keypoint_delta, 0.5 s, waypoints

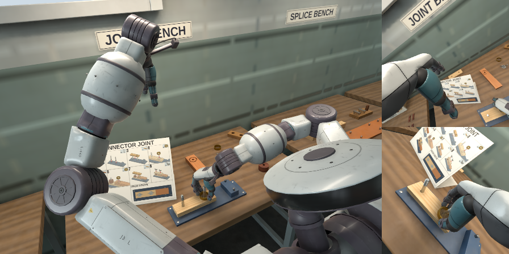R 10 779 795, 0 100 0, -73 0 69, 38, tips 22 28 153, 34 86 155, 9 87 154. L -175 295 803, 0 100 0, 45 0 -89, 119, tips 21 14 152, 30 -130 154, 6 -130 154. Base. Camera 1702, -3 48 88, 100 7 0

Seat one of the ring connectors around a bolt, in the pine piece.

R500490500507499493494499506t500494500i500505500m500507500 L500500500 B500500500
